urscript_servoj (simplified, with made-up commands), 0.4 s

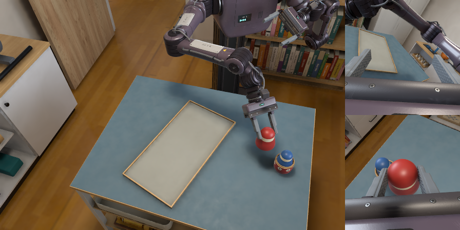R joints 91 40 -83 82 -56 -27 -63, 732 -183 184, 74 6 -67, 8 -100 -1, 51. L joints 22 24 3 144 -72 -1 -75, 365 -6 330, 28 -96 -7, -87 -28 41, 110. Torso joints 657. Base. Camera 1288 -590 1071, -64 9 -76, 23 97 -8
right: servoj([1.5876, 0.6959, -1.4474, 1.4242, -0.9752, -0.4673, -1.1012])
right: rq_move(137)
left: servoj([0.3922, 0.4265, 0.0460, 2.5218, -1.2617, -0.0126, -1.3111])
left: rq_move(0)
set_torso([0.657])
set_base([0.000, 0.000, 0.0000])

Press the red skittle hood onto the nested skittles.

right: servoj([1.6063, 0.4999, -1.4585, 1.1806, -0.9877, -0.4367, -1.1397])
right: rq_move(164)
